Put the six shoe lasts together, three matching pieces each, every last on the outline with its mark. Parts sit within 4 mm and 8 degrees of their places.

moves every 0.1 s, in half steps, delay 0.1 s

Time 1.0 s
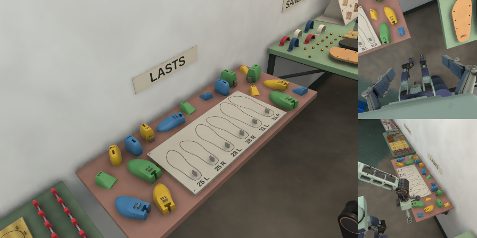C539 R653600487500600500577500564138e682489415

hold
B501501500
B503504500
B505508501
B507511501
B510515502
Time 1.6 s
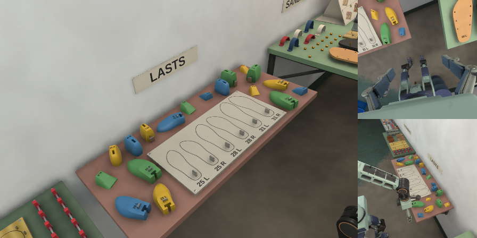C539 R650600487500600500576500565138e679489415

B512518502
B515522502
B517525503
B518527503
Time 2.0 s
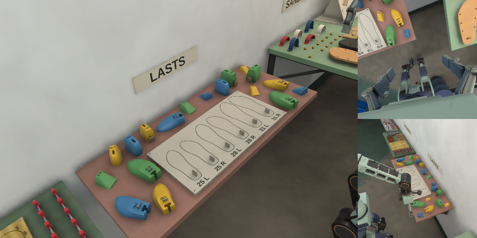C539 R639600485500600500576500565138e667489413

B520529503
B522532503
B523535504
B524536504
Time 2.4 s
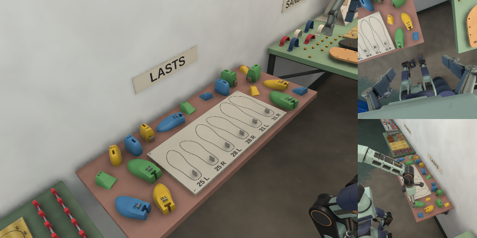C539 R622600483500600500575500566138e650489411

B524536504
B525537504
B525538504
B525538504
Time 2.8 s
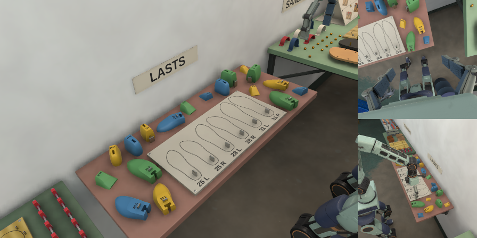C539 R601600480500600500574500567138e630489408

B525538504
B525537504
B524536503
B524535503
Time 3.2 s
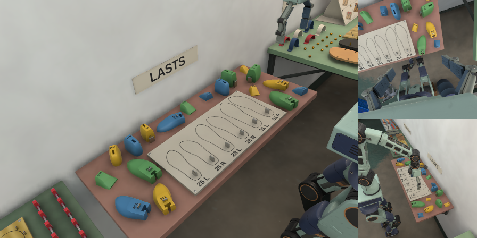C539 R583600477500600500574500568138e615489406

B522533504
B520530504
B519529503
B517525502
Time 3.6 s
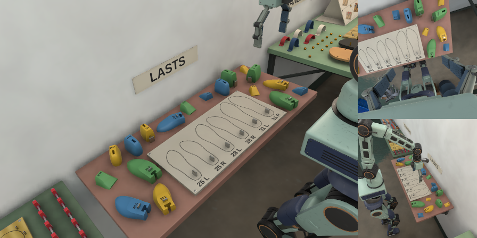C539 R563600473500600500573500568138e594489402

B515523502
B513520502
B511516502
B509512502
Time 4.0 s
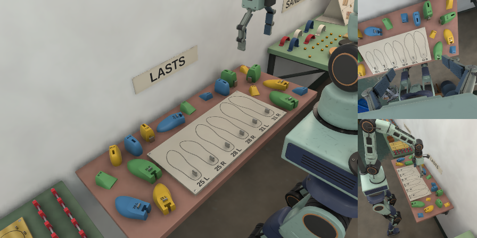C539 R550600471500600500573500569138e583489400

B506509501
B503505500
hold
hold
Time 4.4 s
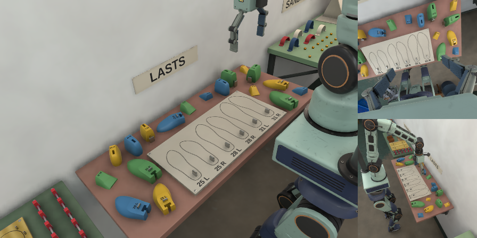C539 R546600470500600500572500569138e580489400

hold
hold
hold
R500506500e500506500
R500522500e500522500
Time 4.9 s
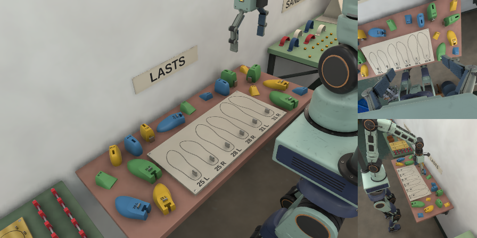C539 R547600470500600500572500569138e580489400

R500538500e500536500
R500546500e499542503
R500544500e499542503
R500536500e501540497
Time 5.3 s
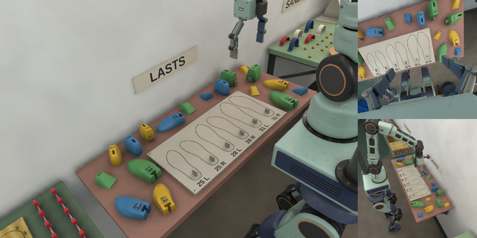C539 R547609470500600500572500569138e580498400

R500522500e501530496
hold
hold
hold
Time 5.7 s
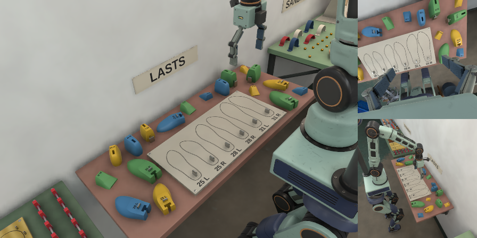C539 R547612470500600500572500569138e580502399

hold
hold
R499502503
R497504509
R491510522
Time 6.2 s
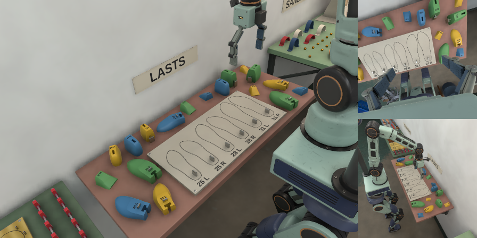C539 R546613470500600500572500569138e580502401

R483518537498502501500
R477526552499504503500
R475536563501504502500
R472544573501504502500
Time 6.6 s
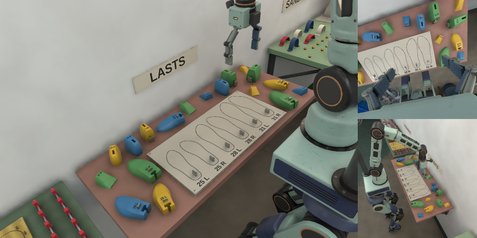C539 R542617480499600499574501568138e575506413

R468554576501504502500
R470562575
R472568575502504499500
R477568569
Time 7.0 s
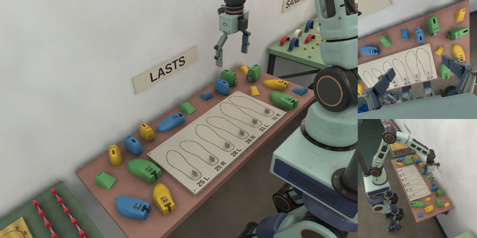C539 R536630496499600499575502566138e567516431

R480566559502504499500
R482560548e469546546
R485552539504502501500
R490538527
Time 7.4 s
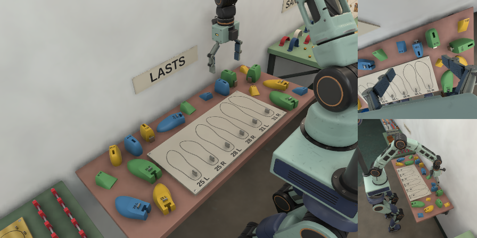C539 R531644508500600499577501564138e561527443

R494522515502500499500
R497508505
hold
hold
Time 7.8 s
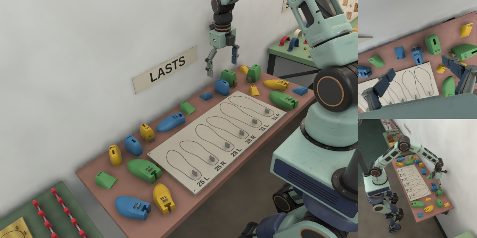C539 R530648511500600500577500564138e560529445

hold
R501504502500500500460
R503506501502500499460
R503510501503500501460
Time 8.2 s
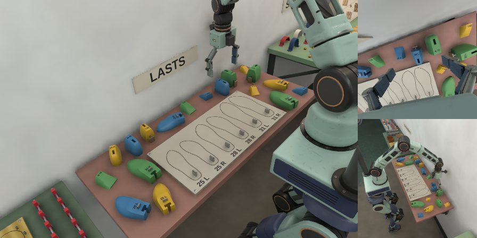C539 R531648512500600500577500564134e560529445

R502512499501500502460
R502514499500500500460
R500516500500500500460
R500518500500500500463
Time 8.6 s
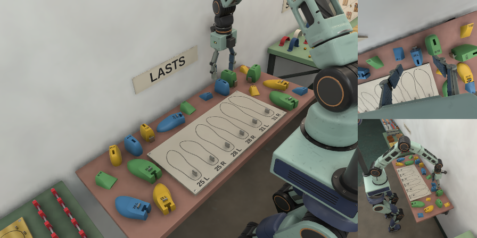C539 R531651512500600501577500564082e560530446

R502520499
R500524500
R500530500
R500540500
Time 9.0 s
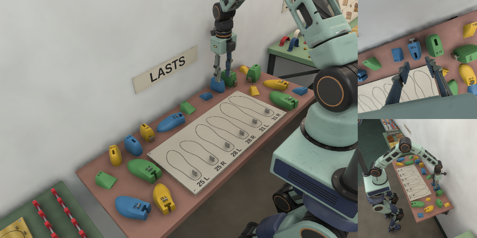C539 R531656512500600501577500564052e559533448

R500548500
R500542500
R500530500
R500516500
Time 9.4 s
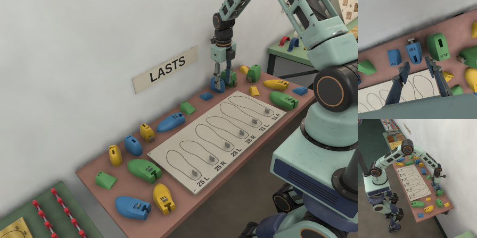C539 R531665512500600501577500564052e557537451

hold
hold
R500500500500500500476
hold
